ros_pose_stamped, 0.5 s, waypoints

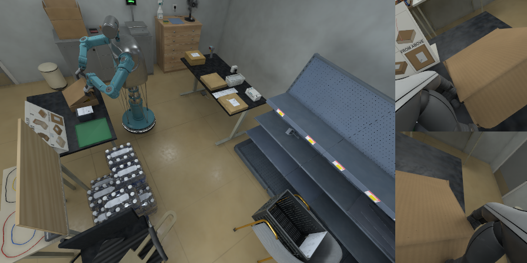R 457 -117 909, -16 21 -97, 81 -53 -25, 61, tips 13 14 124, 16 97 124, 4 83 125. L 420 113 908, -26 -27 -93, -94 -14 31, 42, tips 15 -19 124, 18 -76 125, 4 -75 125. Base. Camera 312 1677 2104, -42 -46 -78, -85 50 16
right_pose: {position: {x: 0.4572, y: -0.1170, z: 0.9094}, orientation: {x: -0.874, y: -0.468, z: 0.020, w: 0.131}}
right_gripper: {position: 0.0605}
right_thumb: {thumb_x: 0.0127, thumb_y: 0.0142, thumb_z: 0.1241}
right_index: {index_x: 0.0161, index_y: 0.0966, index_z: 0.1240}
right_middle: {middle_x: 0.0040, middle_y: 0.0827, middle_z: 0.1246}
left_pose: {position: {x: 0.4201, y: 0.1126, z: 0.9080}, orientation: {x: 0.755, y: -0.627, z: -0.013, w: 0.191}}
left_gripper: {position: 0.0417}
left_thumb: {thumb_x: 0.0154, thumb_y: -0.0188, thumb_z: 0.1240}
left_index: {index_x: 0.0175, index_y: -0.0763, index_z: 0.1248}
left_middle: {middle_x: 0.0042, middle_y: -0.0746, middle_z: 0.1249}
base: {forward: 0.0000, left: 0.0000, turn_left: 0.000}

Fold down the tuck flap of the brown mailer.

right_pose: {position: {x: 0.4575, y: -0.0983, z: 0.8898}, orientation: {x: -0.899, y: -0.404, z: -0.141, w: 0.090}}
right_gripper: {position: 0.0580}
right_thumb: {thumb_x: 0.0151, thumb_y: 0.0123, thumb_z: 0.1248}
right_index: {index_x: 0.0205, index_y: 0.0879, index_z: 0.1260}
right_middle: {middle_x: 0.0045, middle_y: 0.0848, middle_z: 0.1253}
left_pose: {position: {x: 0.4155, y: 0.1034, z: 0.9000}, orientation: {x: 0.744, y: -0.645, z: 0.008, w: 0.177}}
left_gripper: {position: 0.0398}
left_thumb: {thumb_x: 0.0153, thumb_y: -0.0189, thumb_z: 0.1240}
left_index: {index_x: 0.0251, index_y: -0.0728, index_z: 0.1258}
left_middle: {middle_x: 0.0043, middle_y: -0.0743, middle_z: 0.1248}
